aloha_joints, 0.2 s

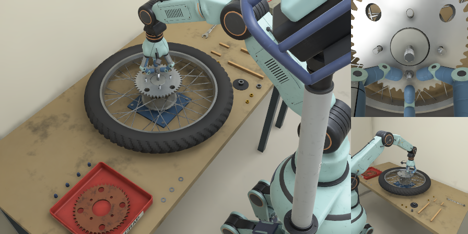R joints -3 36 70 -1 63 -17, 586 24 137, 0 -1 -100, 94 34 0, 25, tips 0 -21 132, 18 10 132, -17 10 132. Torso joints 194. Base. Camera -168 777 1083, 44 -49 -75, -76 -66 -1
[-0.045, 0.625, 1.224, -0.021, 1.104, -0.294, 0.18, 0.000, -0.021, 0.132, 0.018, 0.010, 0.132, -0.017, 0.010, 0.132, 0.194, 0.000, 0.000, 0.000]

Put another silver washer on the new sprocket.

[-0.059, 0.564, 1.238, -0.024, 1.152, -0.253, 0.18, 0.000, -0.020, 0.132, 0.018, 0.010, 0.132, -0.017, 0.010, 0.132, 0.194, 0.000, 0.000, 0.000]
